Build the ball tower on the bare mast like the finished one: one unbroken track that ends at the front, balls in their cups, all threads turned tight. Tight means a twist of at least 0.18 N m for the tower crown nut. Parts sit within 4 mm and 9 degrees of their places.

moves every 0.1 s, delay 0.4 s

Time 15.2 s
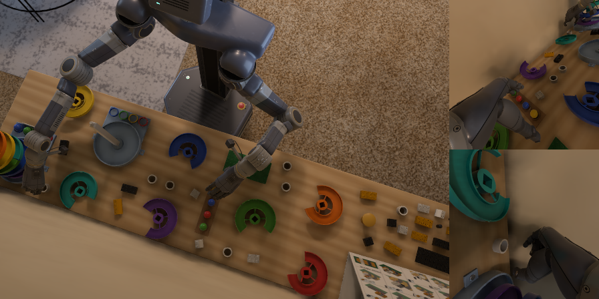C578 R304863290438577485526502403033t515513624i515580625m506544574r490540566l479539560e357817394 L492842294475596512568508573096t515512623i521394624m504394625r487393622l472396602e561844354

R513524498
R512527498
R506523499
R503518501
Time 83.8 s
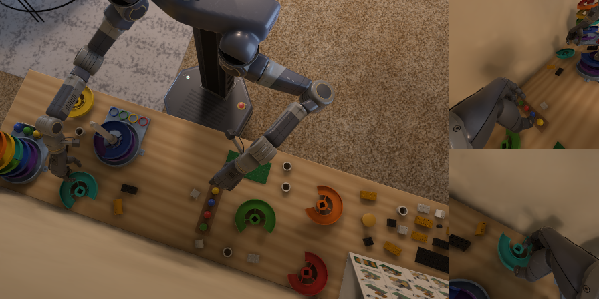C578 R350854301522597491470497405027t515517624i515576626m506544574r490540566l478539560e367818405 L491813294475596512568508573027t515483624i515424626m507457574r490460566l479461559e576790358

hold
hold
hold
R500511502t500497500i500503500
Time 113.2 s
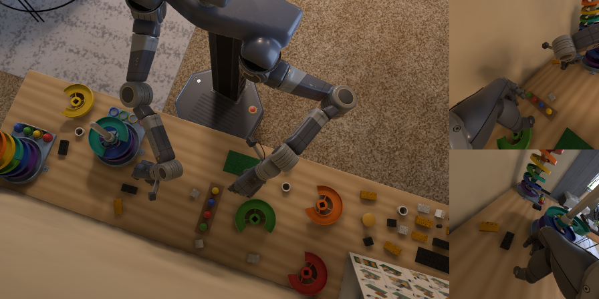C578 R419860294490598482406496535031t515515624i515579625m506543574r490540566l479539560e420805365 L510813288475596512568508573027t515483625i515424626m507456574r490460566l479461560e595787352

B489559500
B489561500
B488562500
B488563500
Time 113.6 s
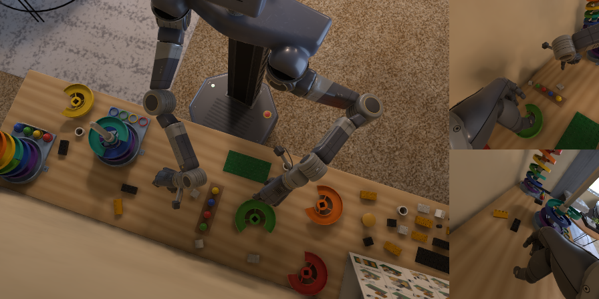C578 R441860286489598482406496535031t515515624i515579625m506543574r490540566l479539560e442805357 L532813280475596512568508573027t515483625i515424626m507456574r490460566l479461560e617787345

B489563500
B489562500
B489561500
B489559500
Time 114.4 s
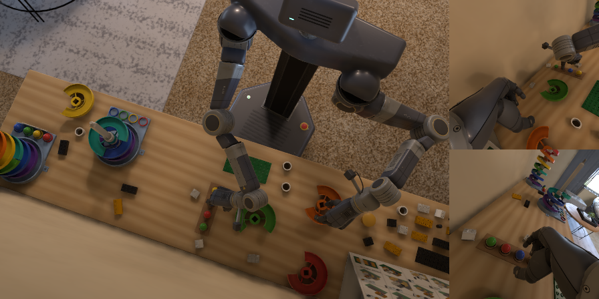C578 R491860269489598482406496535031t515515624i515579625m506543574r490540566l479539560e495805339 L582813263475596512568508573027t515483625i515424626m507456574r490460566l479461560e670787327

B492542500
B493538500
B494533500
B495528500
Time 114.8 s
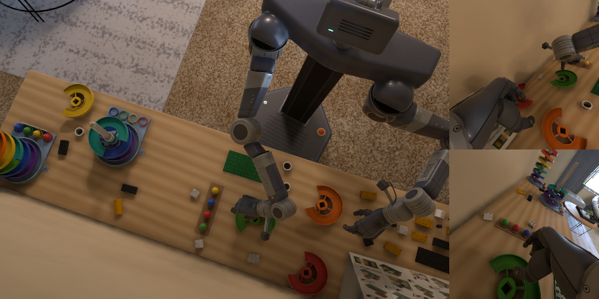C578 R517860260489598482406496535031t515515624i515579625m506543574r490540566l479539560e518805331 L608813254475596512568509573027t515483625i515424626m507456574r490460566l479461560e693787319

B496522500
B497516500
B498510500
B499505500
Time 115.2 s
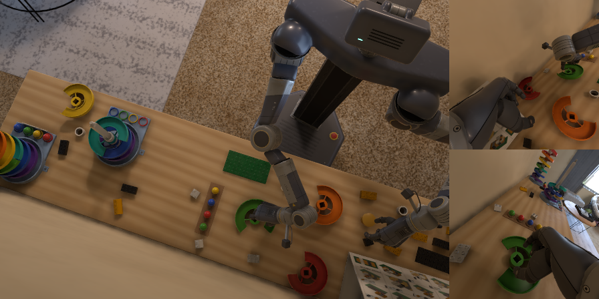C578 R534860254489598482406496535031t515515624i515579625m506543574r490540566l479539560e535805326 L625813249475596512568508573027t515483625i515424626m507456574r490460566l479461560e710787313

hold
hold
hold
hold
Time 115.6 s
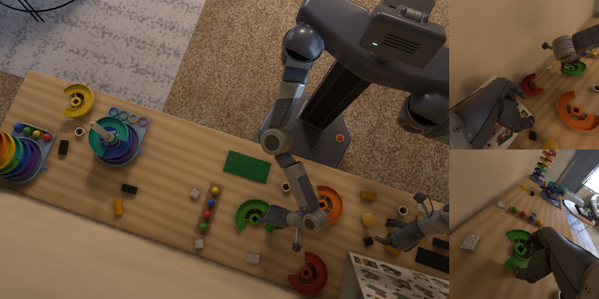C578 R541860252489598482406496535031t515515624i515579625m506543574r490540566l479539560e542805323 L632813246475596512568508573027t515483625i515424626m507456574r490460566l479461560e717787310

hold
hold
hold
hold
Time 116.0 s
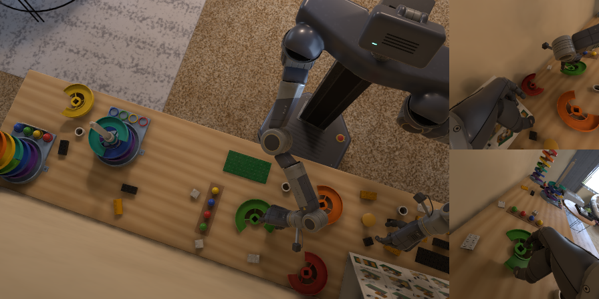C578 R541860252490598482406496535031t515515624i515579625m506543574r490540566l479539560e543805323 L632813246475596512568508573027t515483625i515424626m507456574r490460566l479461560e718787310

hold
R503513503
R507525503
R505524502500499500500
R502516502
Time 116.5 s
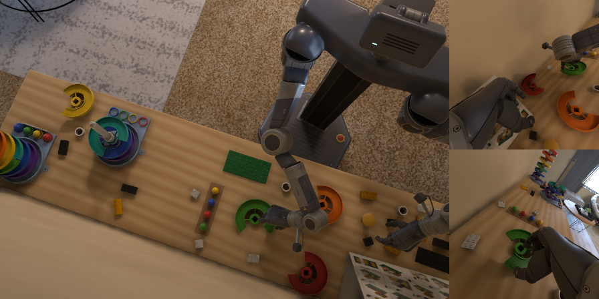C578 R542860252489598482406496535031t515515624i515579625m506543574r490540566l479539560e543805323 L633813246475596512568508573027t515483625i515424626m507456574r490460566l479461560e718787310

R500509502
hold
hold
hold
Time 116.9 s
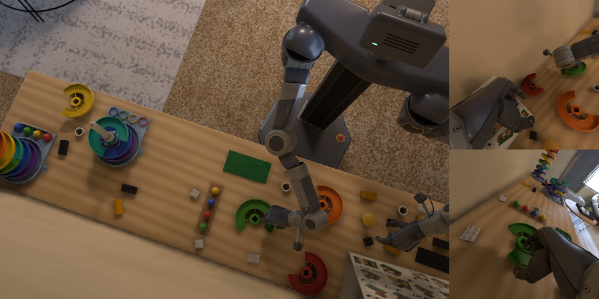C578 R543869252489598482406496534031t515515624i515579625m506543574r490540566l479539560e547807324 L633813246475596512568508573027t515483625i515424626m507456574r490460566l479461560e718787310

hold
hold
R499499502
hold
R499499502
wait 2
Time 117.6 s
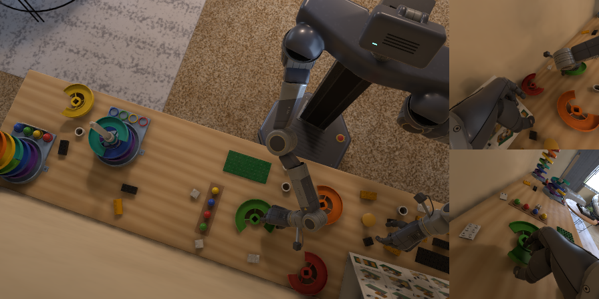C578 R544871252490598482406496534031t515515624i515579625m506543574r490540566l479539560e547808324 L633813246475596512568508573027t515483625i515424626m507456574r490460566l479461560e718787310

Rt500504500i500496500
Rt500505500i500495500
Rt500505500i500495500
Rt500504500i500495500
Rt500503500i500495500
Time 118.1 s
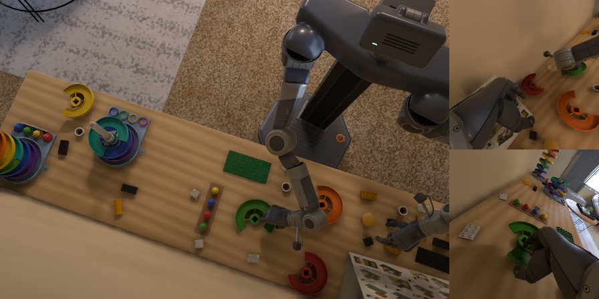C578 R543871253490598482406496534031t515515624i515579625m506543574r490540566l479539560e547808324 L633813246475596512568508573027t515483625i515424626m507456574r490460566l479461560e718787310

Rt500503500
hold
Rt500510498i501490498m500500498r500500498l500501498
Rt501518496i502483496m500500497r500500497l501500497
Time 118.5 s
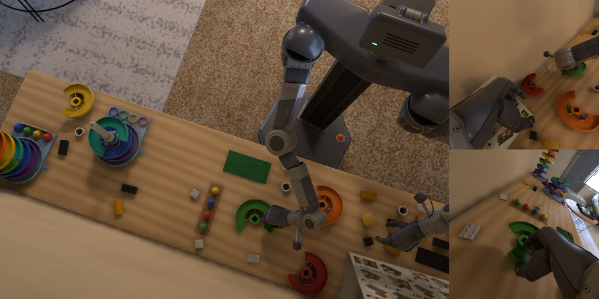C578 R543871253490598482406496534023t515520624i515573625m506543574r490540566l479539560e547808324 L633813246475596512568508573027t515483625i515424626m507456574r490460566l479461560e718787310

Rt502519495i503481495m500500497l501501497
R499498501t502520495i503480495m500500497r500500497l501501497
R500491501m500500497r500500497
R499481502m500500497l500500498
R493471504499496500500m500500497r500500497l500500498
R486465508500491500500
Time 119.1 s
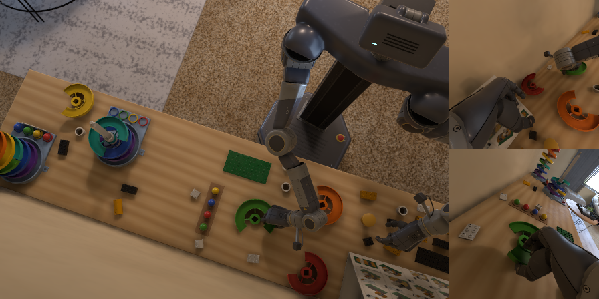C578 R543871253490598482406496534020t515523624i515571625m506543571r490540564l479539557e547808324 L633813246475596512568508573027t515483625i515424626m507456574r490460566l479461560e718787310

R477466512500487500500m500500497r500501497l500501498e457500515
R471470515500483500500
R470473516500481500500
R470475516500482500500m500501498r500501498l500501498
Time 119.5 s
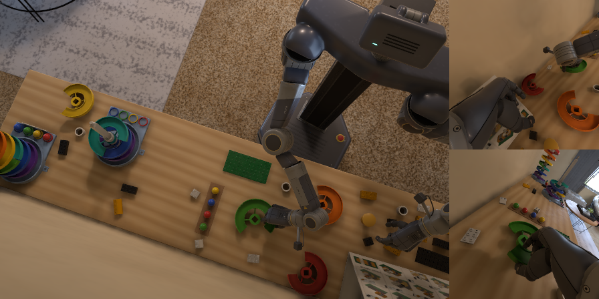C578 R542863253490598481405497532019t515523624i516571625m506543567r490540561l479540554e542808325 L633813246475596512568508573027t515483625i515424626m507456574r490460566l479461560e718787310

R470476515500482500500
R470476515500481500500e464495529
R470476516500481500500m500501499r499501499e465492531
R470476516500482500500e470492532
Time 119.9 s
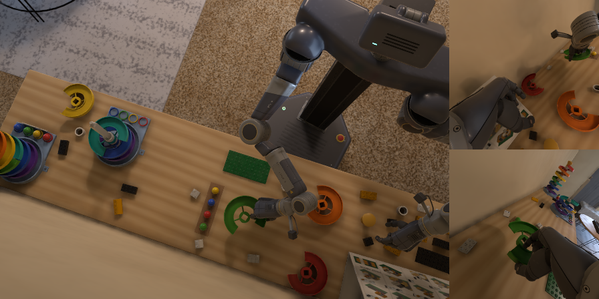C578 R531850258495598479400497508019t515523624i516571625m506543565r490541558l479541552e522809334 L632813246475596512568508573027t515483625i515424626m507456574r490460566l479461560e718787310

R470475515500482500500e474493533
R470475515500481500500e476492534
R469476515500481501500e479492534
R469476515500482501500e482492534
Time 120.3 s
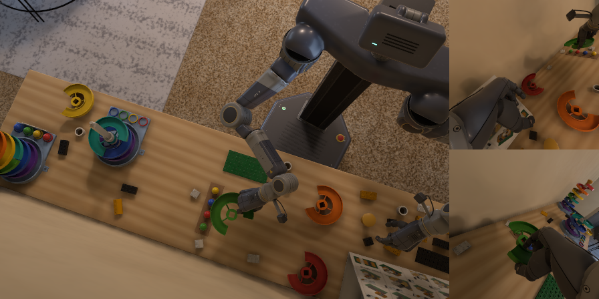C578 R518839265501598479402497480020t515523624i516571625m506545563r490542556l478542551e506807348 L633813246475596512568508573027t515483625i515424626m507456574r490460566l479461560e718787310

R470476515500482500500e485491532
R470475515500482500500e487490530
R470476515500481500500e490490527
R470476515500481500500e492490523
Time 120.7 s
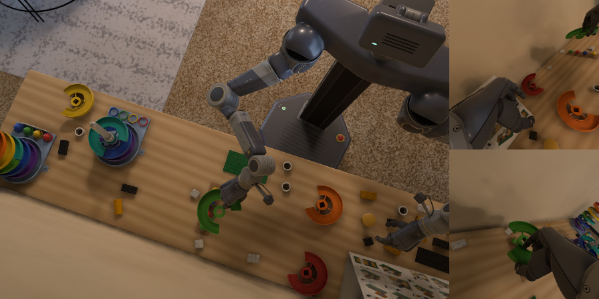C578 R506830271506598480410497456020t515523624i516571625m506545563r490542556l478542551e495804363 L632813246475596512568508573027t515483625i515424626m507456574r490460566l479461560e718787310

R469476515500481500500e493489519
R470476515500481500500e494488514
R470476514500482500500e495488509
R470476515500482500500e495486505
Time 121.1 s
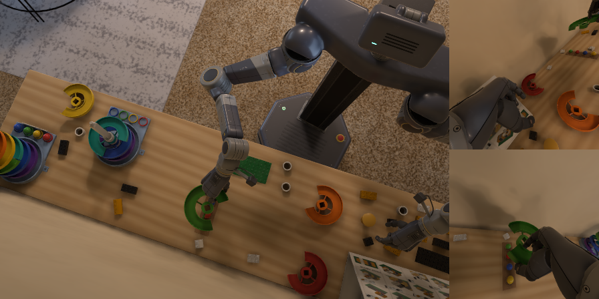C578 R491818278512598483429497430020t515523624i516571625m506545563r490542556l478542551e489799377 L632813246475596512568508573027t515483625i515424626m507456574r490460566l479461560e718787310

R471476515500481500500e495483501
R471476514499481501500
R471476514500481501500
R471476515500481500500
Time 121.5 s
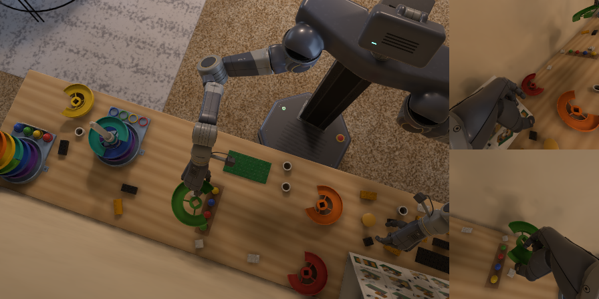C578 R478807284517598487451497413020t515523624i516571625m506545563r490542556l478542551e486794383 L632813246475596512568508573027t515483625i515424626m507456574r490460566l479461560e718787310

R471476514500481500500t503520495r500501500
R472477513500482501500
R475479512500484501500
R480483510500487500500
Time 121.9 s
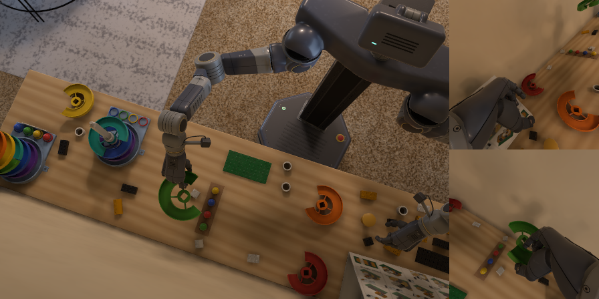C578 R464797290520598493478497402020t515523624i516571625m506545563r490542556l478542551e484786382 L632813246475596512568508573027t515483625i515424626m507456574r490460566l479461560e718787310

R490490506500492500500
R498496503
hold
hold
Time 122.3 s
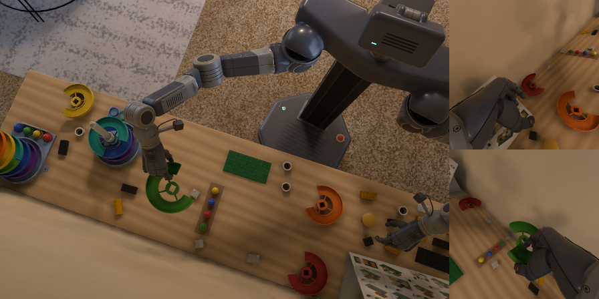C578 R452787296521598498505497400020t517523624i516571625m506545563r490543556l478542551e484772373 L632813246475596512568508573027t515483625i515424626m507456574r490460566l479461560e718787310

hold
hold
R501500501
R502501501
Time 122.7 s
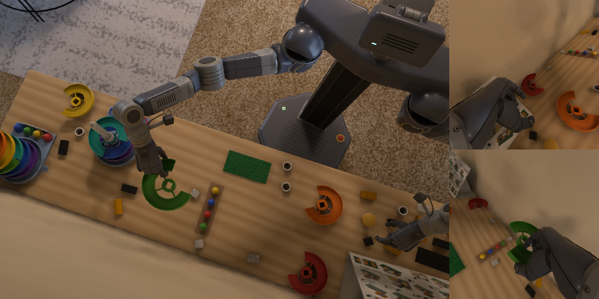C578 R449784297521598500513497401020t517523624i516571625m506545563r490543556l478542551e486766369 L632813246475596512568508573027t515483625i515424626m507456574r490460566l479461560e718787310

hold
hold
hold
B500497500
B499490500
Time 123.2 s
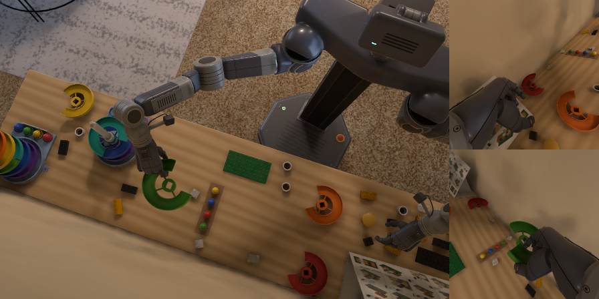C578 R450785297521598500512497401020t517523624i516571625m506545563r490543556l478542551e485766369 L632813246475596512568508573027t515483625i515424626m507456574r490460566l479461560e718787310

B497481500
Rt500519495 B496471500
B495461500
R497500504 B494453500
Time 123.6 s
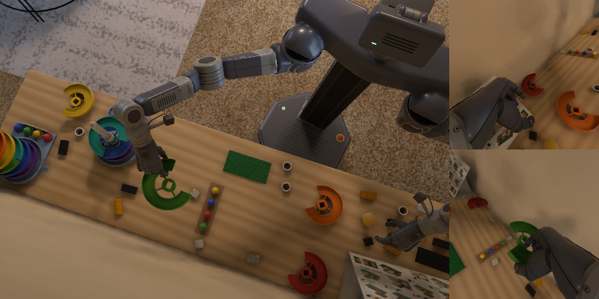C578 R449785298521598500512497401020t517523624i516571625m506545563r490543556l478542551e485766369 L632813246475596512568508573027t515483625i515424626m507456574r490460566l479461560e717787311

B493446500
B493441500
B492438500
B492437499
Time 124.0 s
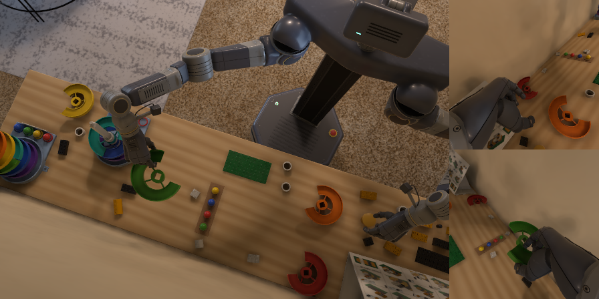C578 R438785306521598500512497401020t516523624i516571625m506545563r490543556l478542551e475766377 L620813255475596512568508573027t515483625i515424626m507456574r490460566l479461560e708787318

B492437499
B492438500
B492440500
B493445500
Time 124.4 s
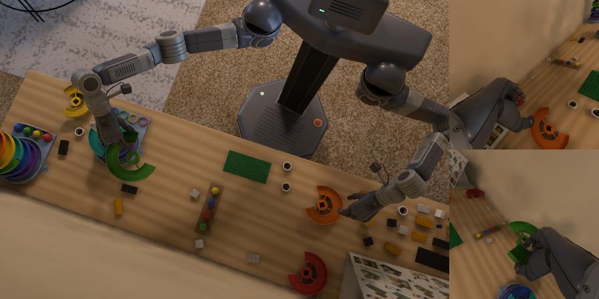C578 R419785320521598500512497401020t516523624i516571625m506545563r490543556l478542551e454766392 L601813269475596512568508573027t515483625i515424626m507456574r490460566l479461560e687787333

B494452500
B495459500
B496467500
B497477500
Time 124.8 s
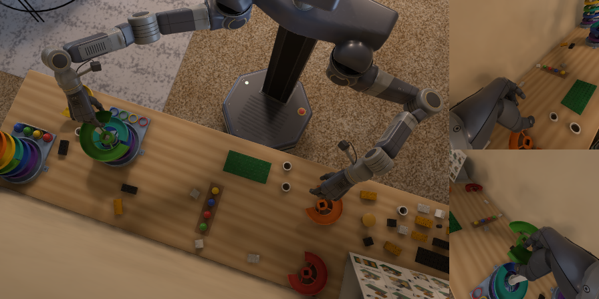C578 R393785339521598500512497401020t516523624i516571625m506545563r490543556l478542551e432766409 L576813288475596512568508573027t515483625i515424626m507456574r490460566l479461560e664787350

B498487500
hold
hold
hold
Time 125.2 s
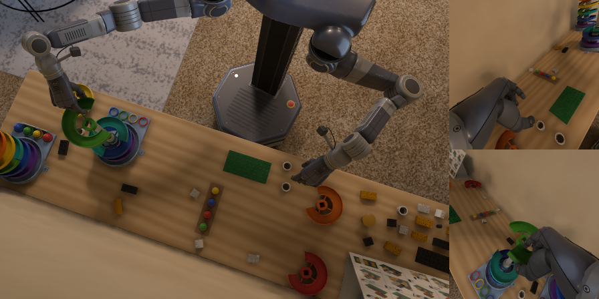C578 R380785349522598499512497401020t516523624i516571625m506545563r490543556l478542551e416766420 L563813297476596512568508573027t515483625i515424626m507456574r490460566l479461560e649787361

hold
hold
hold
hold
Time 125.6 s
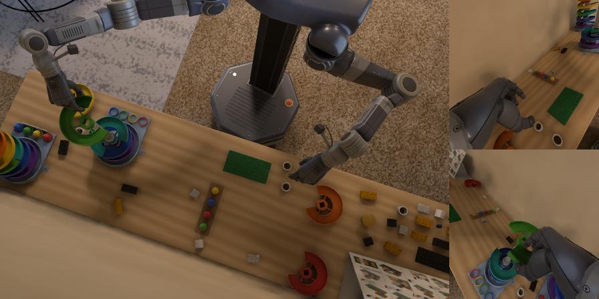C578 R378785350521598500512497401020t516523624i516571625m506545563r490543556l478542551e414766422 L561813299475596512568508573027t515483625i515424626m507456574r490460566l479461560e646787363

hold
R502499500
hold
hold
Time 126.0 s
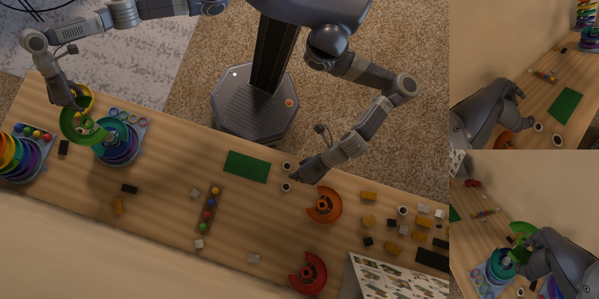C578 R378785351521598500512497401020t516523624i516571625m506545563r490543556l478542551e414766422 L560813299475596512568508573027t515483625i515424626m507456574r490460566l479461560e646787363

R502501504499499502500
R505502506498498505500
R505504506499498504500
R503506504
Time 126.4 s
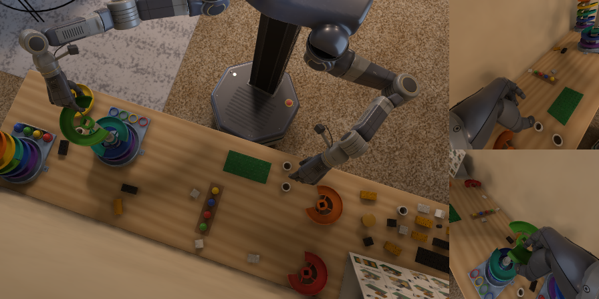C578 R378785350521598500512497401020t516523624i516571625m506545563r490543556l478542551e414766422 L561813299475596512568508573027t515483625i515424626m507456574r490460566l479461560e646787363

R501508501
R501510500
R501510501
R501509502
